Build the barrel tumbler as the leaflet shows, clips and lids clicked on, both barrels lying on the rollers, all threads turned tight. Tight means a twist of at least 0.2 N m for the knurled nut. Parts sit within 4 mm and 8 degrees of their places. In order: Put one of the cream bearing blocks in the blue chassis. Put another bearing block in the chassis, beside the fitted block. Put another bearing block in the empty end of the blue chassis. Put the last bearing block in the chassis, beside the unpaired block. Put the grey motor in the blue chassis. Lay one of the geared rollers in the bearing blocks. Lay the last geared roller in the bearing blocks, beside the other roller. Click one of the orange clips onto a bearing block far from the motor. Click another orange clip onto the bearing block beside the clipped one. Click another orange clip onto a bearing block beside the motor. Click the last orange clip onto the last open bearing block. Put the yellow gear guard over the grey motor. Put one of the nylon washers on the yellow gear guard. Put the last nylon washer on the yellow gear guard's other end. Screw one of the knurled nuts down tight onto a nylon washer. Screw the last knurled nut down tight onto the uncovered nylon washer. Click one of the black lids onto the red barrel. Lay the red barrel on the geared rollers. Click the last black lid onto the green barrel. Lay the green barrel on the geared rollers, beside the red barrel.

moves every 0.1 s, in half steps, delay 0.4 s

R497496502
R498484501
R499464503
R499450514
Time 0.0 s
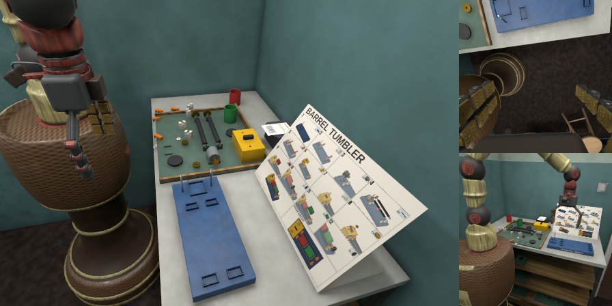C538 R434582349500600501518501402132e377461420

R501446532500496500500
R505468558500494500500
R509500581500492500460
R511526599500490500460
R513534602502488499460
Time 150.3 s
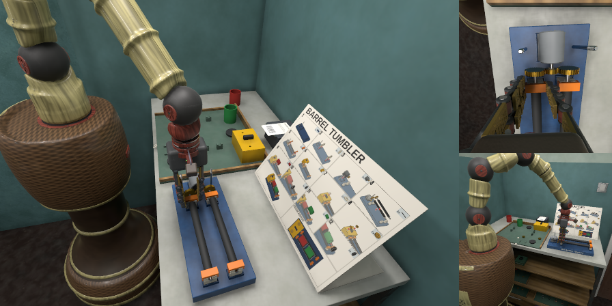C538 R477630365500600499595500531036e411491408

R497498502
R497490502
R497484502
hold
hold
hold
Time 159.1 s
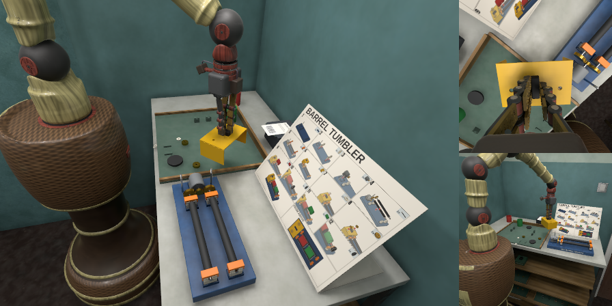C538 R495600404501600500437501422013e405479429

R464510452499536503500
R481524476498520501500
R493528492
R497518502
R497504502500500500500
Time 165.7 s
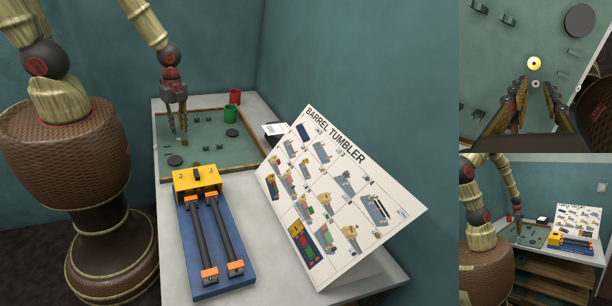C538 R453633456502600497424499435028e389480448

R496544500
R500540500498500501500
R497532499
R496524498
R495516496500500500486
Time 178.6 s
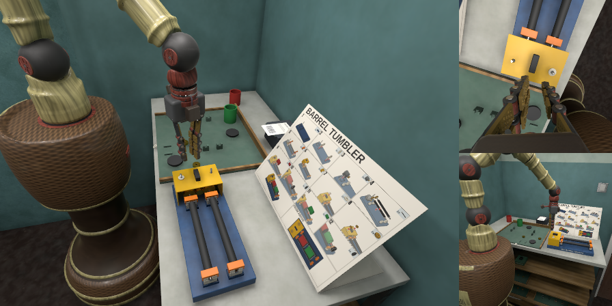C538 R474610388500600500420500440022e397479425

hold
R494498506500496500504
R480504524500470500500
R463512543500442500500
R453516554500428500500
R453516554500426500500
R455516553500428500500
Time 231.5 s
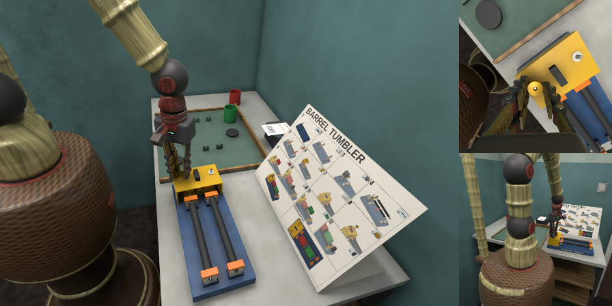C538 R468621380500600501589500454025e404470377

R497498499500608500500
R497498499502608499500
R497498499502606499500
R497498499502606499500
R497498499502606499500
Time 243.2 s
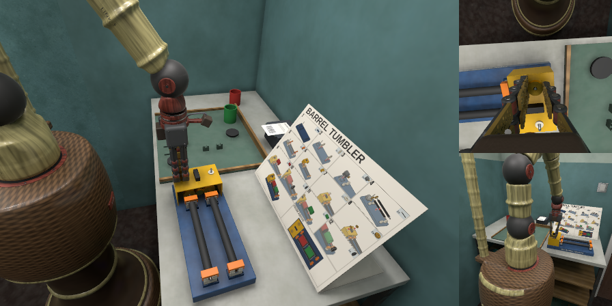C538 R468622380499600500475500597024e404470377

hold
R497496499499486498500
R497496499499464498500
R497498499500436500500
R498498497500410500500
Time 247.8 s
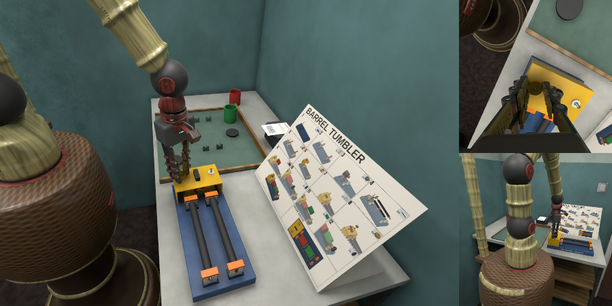C538 R468621380500600500570500572025e404470377

R499496498502588499500
R499496498502602499500
R499496498502606499500
R497496499502608499500
R497496499502608499500
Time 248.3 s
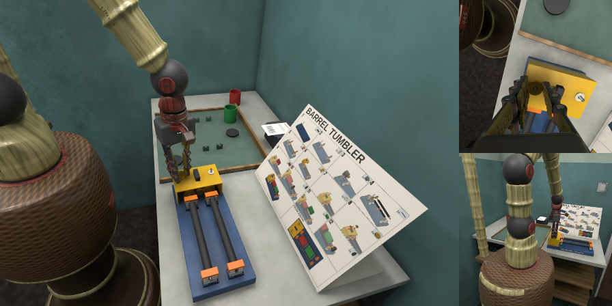C538 R468621380500600500589500545024e403470377

R497498499502608499500
R497498499502608499500
R499498498502608499500
R499498498500608500500
R499498498500608500500
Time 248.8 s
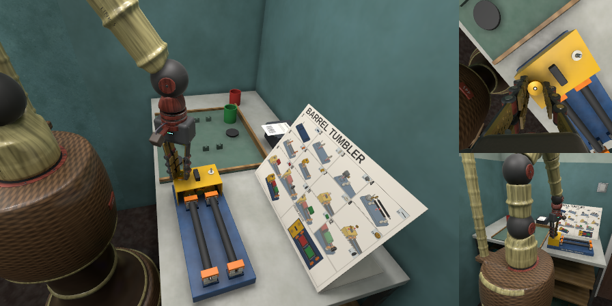C538 R468621380500600500588500452024e404470377

R499498498502608499500
R499498498502608499500
R499498498502608499500
R499498498502608499500
R499498498502608499500
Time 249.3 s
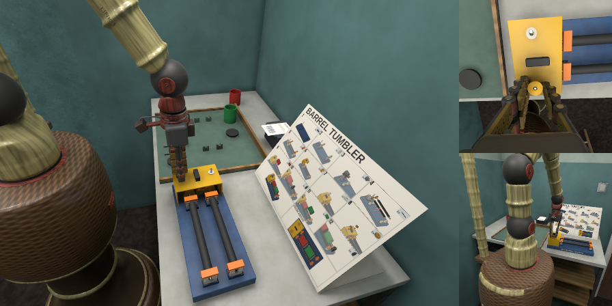C538 R468622380500600500509500400024e404470377

R499498498502608499500
R499498498502608499500
R499498498502598499500
R499498498501578497500
R499498498501552497500
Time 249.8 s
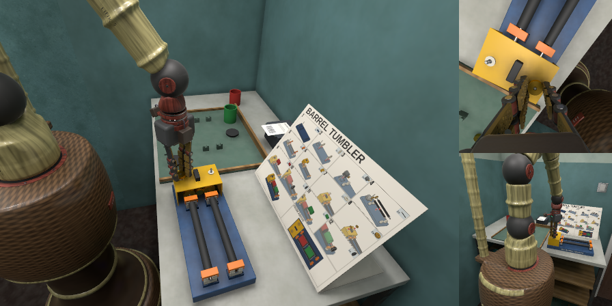C538 R468622380499600500422499437024e404470377

R499498498499524498500
R499498498500508500500
hold
hold
R499498498500500500510
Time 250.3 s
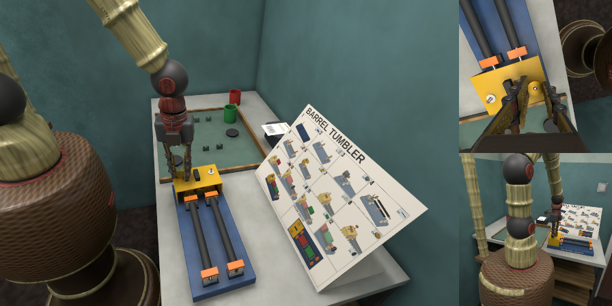C538 R468622380499600500400499501024e404470377

R499498498500500500507
hold
hold
hold
hold
R497496495
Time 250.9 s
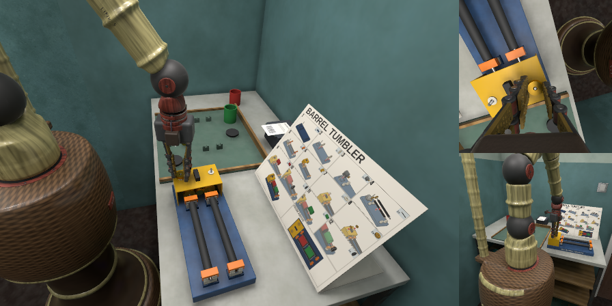C538 R468622380499600500400499502027e404470377

R498496489
R497496488502500499468
R498498492
hold
hold
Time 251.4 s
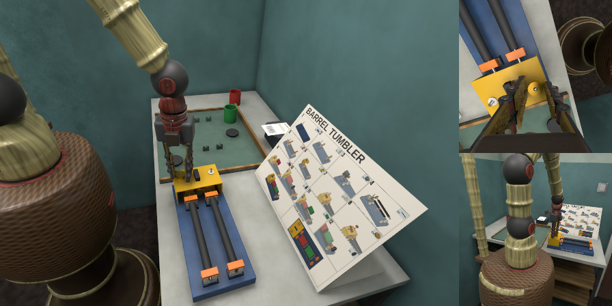C538 R468622379499600500400499502032e404470377

hold
hold
hold
hold
R496498498498516501500
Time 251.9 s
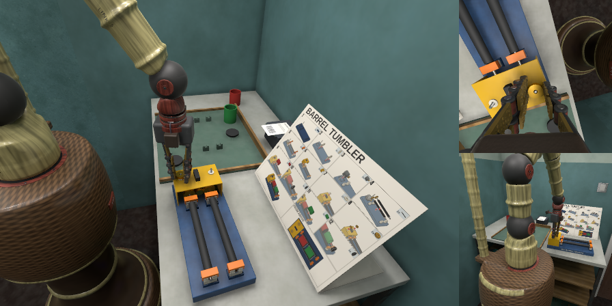C538 R468622378500600501400500502026e404470376

R496498498498530501500
R496498498500538500500
R496498498500540500500
R496498498500540500500
R496498500500540500500
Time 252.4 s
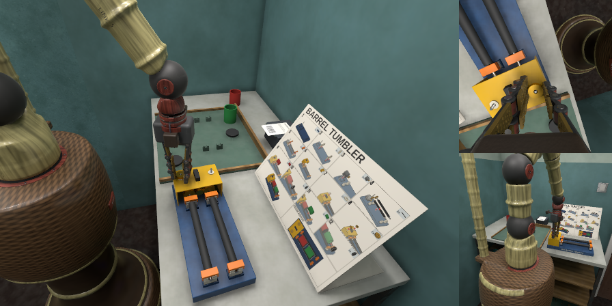C538 R468622378500600500401500512025e404470377

R496498500502540499500
R497498499500538500500
R497498499500538500500
R497498499500540500500
R497498499500540500500
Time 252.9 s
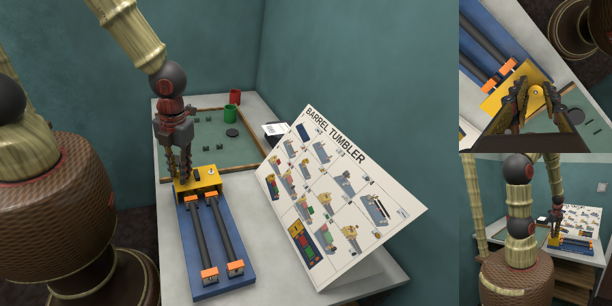C538 R468622378500600500411500545025e403470377

R497498499500540500500
R497498499500540500500
R497498499500540500500
R497498499500540500500
R497498499502542499500
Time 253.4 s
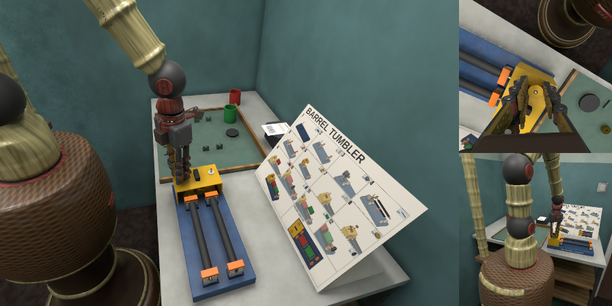C538 R467622379499600500431499572025e403470377

R498498501502542499500
R498496501500538500500
R497496499500526500500
hold
hold
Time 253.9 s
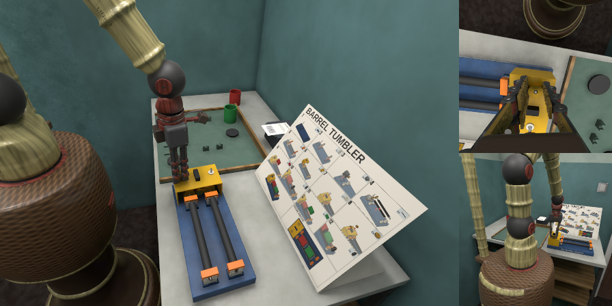C538 R467622379500600500457499590025e403470377

R499496498500504500510
hold
hold
hold
hold
hold
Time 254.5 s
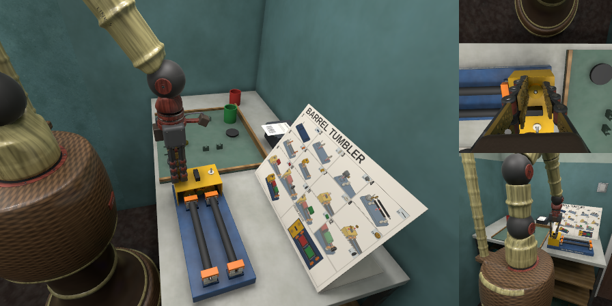C538 R467622379500600500469500595025e403470377

R497498499
hold
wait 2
R499476498
R497452499500498500500
R497434502500492500500
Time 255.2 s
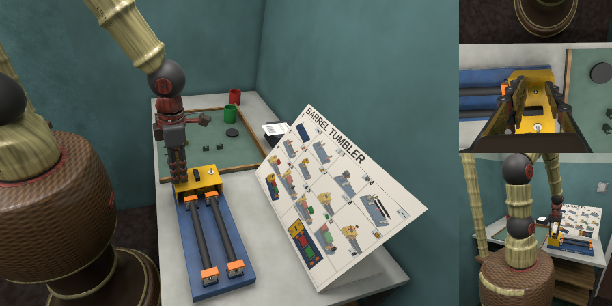C538 R467622379500600500470500596035e403470377

R495434510500484500500
R498454524500464500500
R497482537500444500506
R496502544498434501500
R493508546500430500500
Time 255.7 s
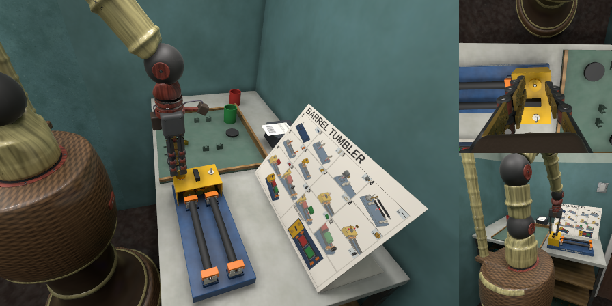C538 R466610380500600500465500594035e394465377

R493510546501428502500
R492508545501430502500
R492508545500430500500
R493510546502430499500
R493510546503430501500
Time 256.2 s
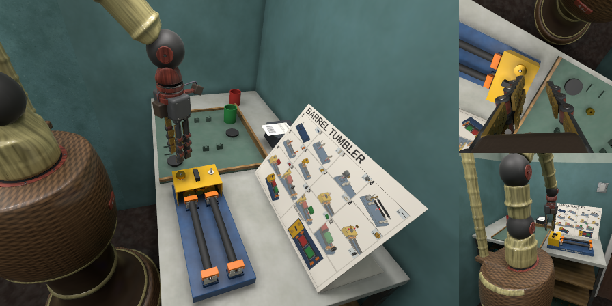C538 R466610392500600499419500559041e394465380

R495510545503430501500
R495510545500430500500
R492510545500430500500
R492508545501430502500
R494508544503430501500
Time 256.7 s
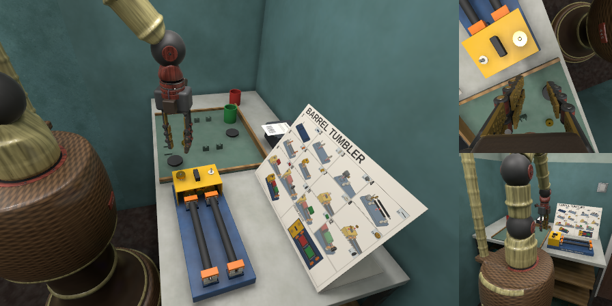C538 R464613404500600500400500499041e396467385

R495508545502430499500
R495508545502430499500
R493510546500430500500
R492510545501430502500
R495508545503430501500
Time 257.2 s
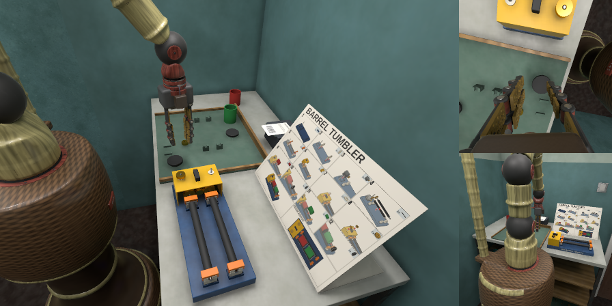C538 R463616417500600499421500439041e399468390

R495508545502430499500
R492510545500430500500
R492508545500430500500
R495508545502430499500
R495510545502430499500
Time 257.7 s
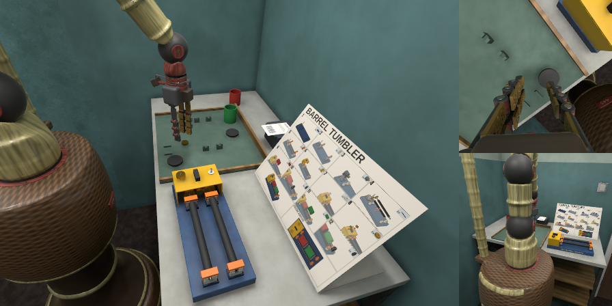C538 R462619429500600499474499404041e402471396

R495508545501430502500
R493510542501432502500
R495516534502444499500
R496524524502460499500
R497528514500476500500
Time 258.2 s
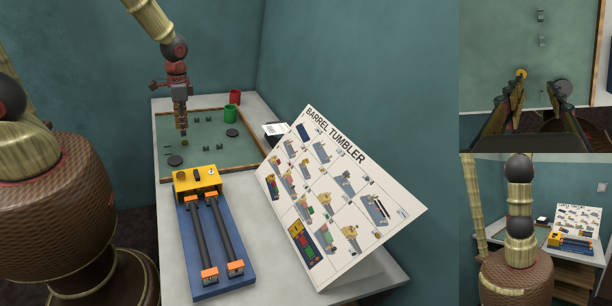C538 R461623442500600499537499407041e405474403

R499528505
R499518498502498499500
hold
hold
hold
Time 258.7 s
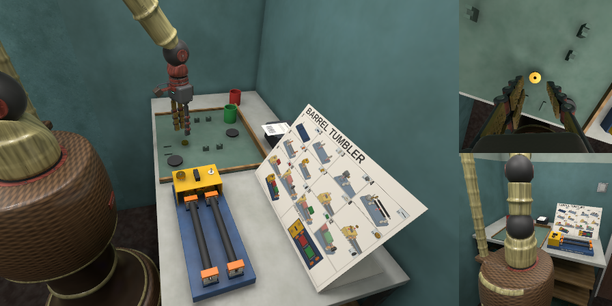C538 R460629448500600499565499424041e409478409

R499512498
R500530500
R497544499
R497544499
R496536498
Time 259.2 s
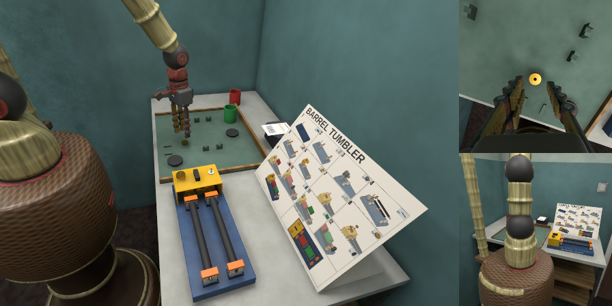C538 R460631448501600500565500424041e409479409

R498524497
R498510497
hold
hold
R499496498500500500475
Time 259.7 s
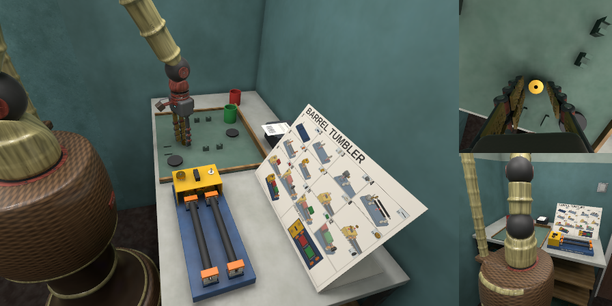C538 R460642448500600500565500424041e414484414

hold
hold
hold
hold
hold
hold
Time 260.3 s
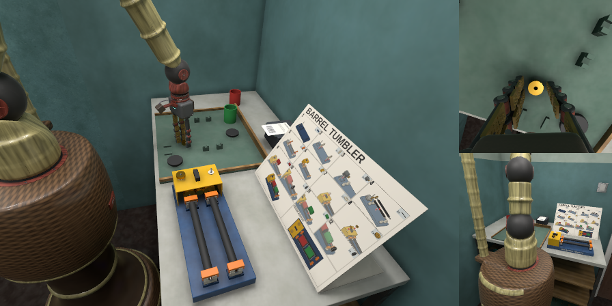C538 R460642448500600500565500424041e415485414

hold
hold
hold
hold
hold
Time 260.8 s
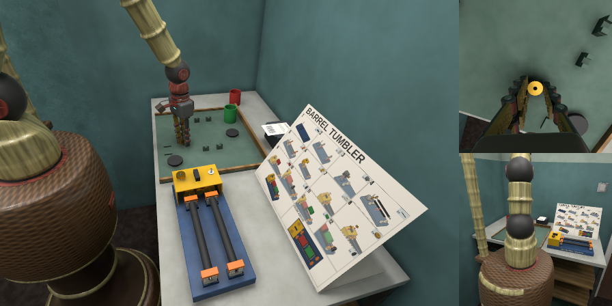C538 R460642448500600500565500424025e415485414

R498476497
R500454496500498500500
R504434488500490500500
R511428472500480500500
R522436447500462500500
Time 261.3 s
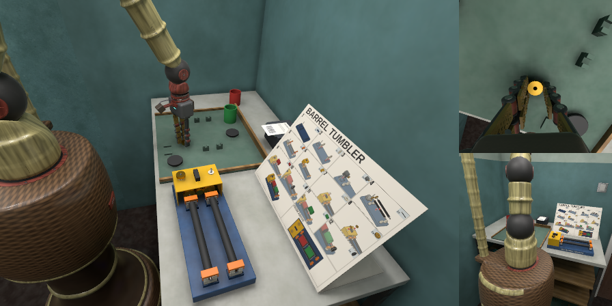C538 R460642448500600500565499424025e414484413

R533452426498444501500
R540462415498434501500
R542466411497432499500
R542466411497432499500
R539464411497430499500
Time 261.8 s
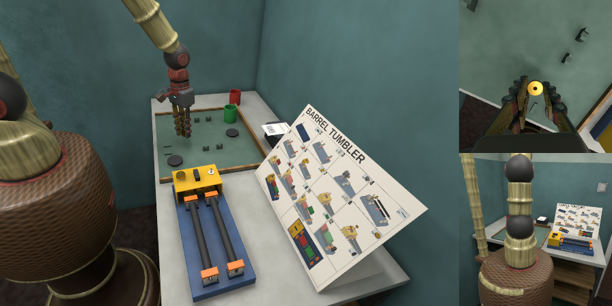C538 R464627441501600501579500439025e408475403

R542464411497430499500
R541466410496430498500
R541466410496430498500
R541466410497430499500
R542466411497430499500
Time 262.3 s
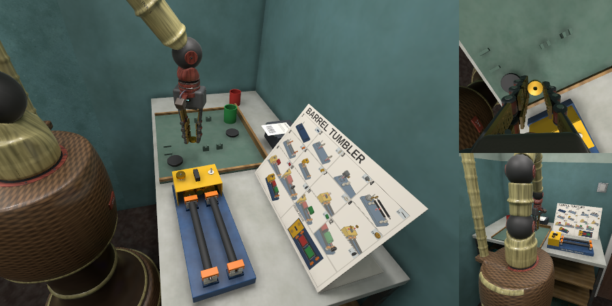C538 R475618418500600501600500497025e408472391

R540470415497434499500
R533488431497448499500
R522508452497464499500
R511526475497480499500
R504528491499492498500
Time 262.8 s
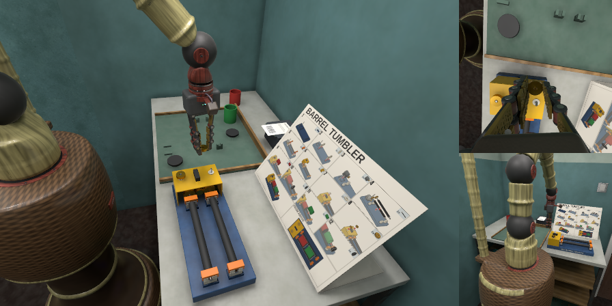C538 R486610395500600501582500557025e409470382

R498518497
R497504499
hold
hold
R498508497
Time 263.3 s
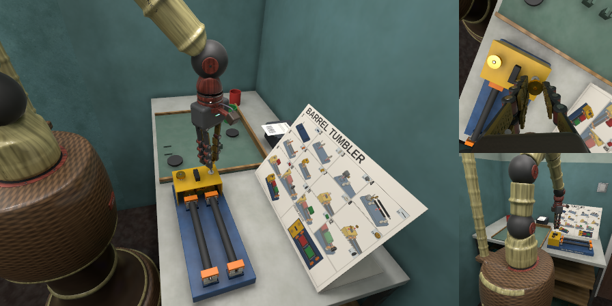C538 R490614387500600500567500574025e414473380

R500516496
R498518497
R499514498
R497516499
R496516498
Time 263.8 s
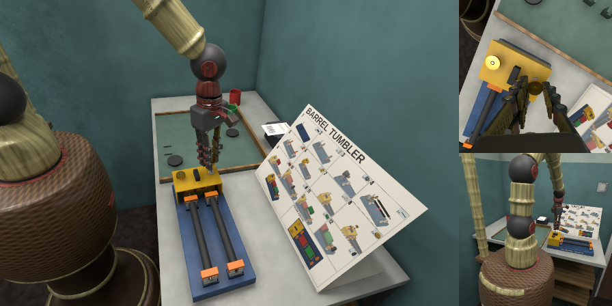C538 R490616387500600500567500574025e415473380

R496510498
hold
hold
R496500498500524500500
R496500498501552502500
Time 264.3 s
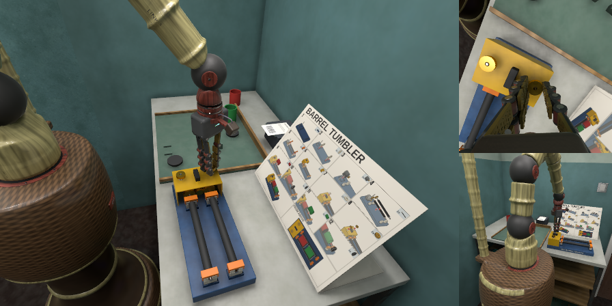C538 R490621387501600500567500574025e417475380

R496500498501580502500
R496500498500598500500
R496500498502608499500
R496500498502610499500
R496500498502612499500
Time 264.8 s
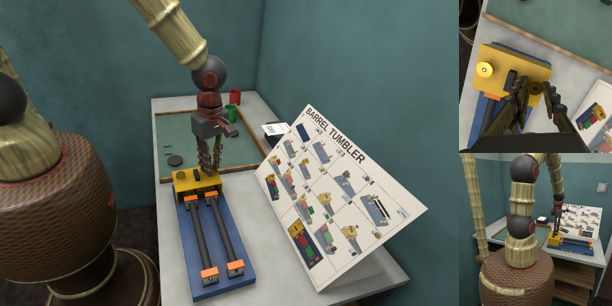C538 R490621387500600500583500555025e418475380

R496500498502612499500
R496500498502612499500
R496500498502610499500
R496500498502610499500
R496500498502612499500
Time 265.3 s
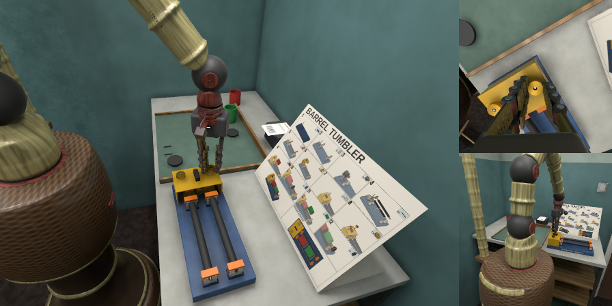C538 R490621386500600500593500462025e418475380

R496500498503612501500
R496500498503612501500
R496500498502610499500
R496500498502610499500
R496500498502612499500
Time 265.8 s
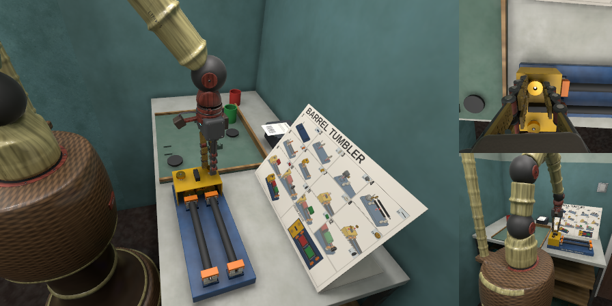C538 R490621387501600500518499402025e418475380

R496500498502612499500
R496500498502612499500
R496500498502610499500
R495500496502610499500
R495500496502612499500
